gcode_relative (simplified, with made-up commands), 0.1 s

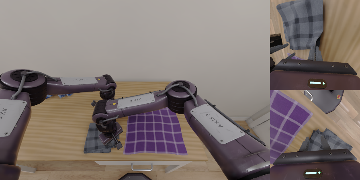R 343 121 863, 0 0 -100, -67 75 0, 39. L 463 156 864, -31 0 -95, 95 1 -31, 3. Base. Head 0 45. Camera 138 2 1481, 70 0 -71, 0 -100 0

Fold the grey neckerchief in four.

T1 G91 G1 X-0.2 Y-0.6 Z0.2 A0.2 B0.0 C-3.8 S39.4
T2 G91 G1 X0.0 Y0.0 Z0.0 A0.0 B0.0 C0.0 S3.8
